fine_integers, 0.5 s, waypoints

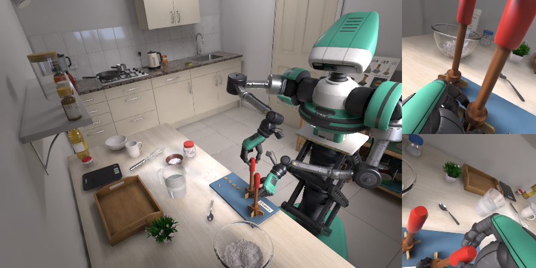R 444 -117 227, -1 4 -100, 84 -54 -3, 19, tips 15 26 124, 24 60 125, 6 60 125, -10 43 56, -22 42 51. L 437 -113 37, 51 -56 -65, -74 -67 -1, 20, tips 17 -23 124, 17 -72 125, 6 -45 63, -10 -43 56, -22 -41 51. Base. Camera 1086 430 855, -49 -72 -49, -79 60 -8
44422,-11750,22684,-27178,-14943,-220,1900,1473,2641,12423,2360,6045,12488,604,6038,12490,-1049,4316,5569,-2205,4188,5087,43659,-11349,3703,23566,-10581,10971,2031,1681,-2289,12406,1672,-7179,12502,626,-4460,6295,-997,-4312,5573,-2179,-4147,5062,0,0,0

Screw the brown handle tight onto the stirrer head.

44299,-11797,22608,-31175,-1009,106,409,1772,4744,11809,2193,5086,12138,517,5000,11998,-1071,4349,5545,-2154,4159,5140,43660,-11358,3520,23578,-10587,10947,488,2005,-6298,10803,2149,-3006,10507,627,-4462,6286,-1009,-4338,5555,-2141,-4148,5061,-8,-3,1
